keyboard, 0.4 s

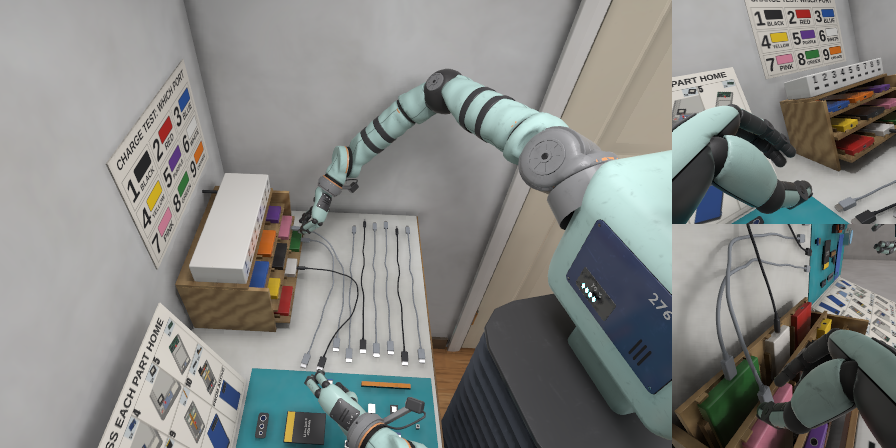R -86 778 766, -68 73 11, -4 11 -99, 11, tips 13 23 105, 13 56 105, 5 36 62. L -9 733 328, -16 69 70, 84 47 -26, 26, tips 13 -20 104, 18 -58 105, 4 -58 105. Base. Camera 875, 0 71 70, 100 0 0

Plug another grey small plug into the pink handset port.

R> a1 f7 k4 j4
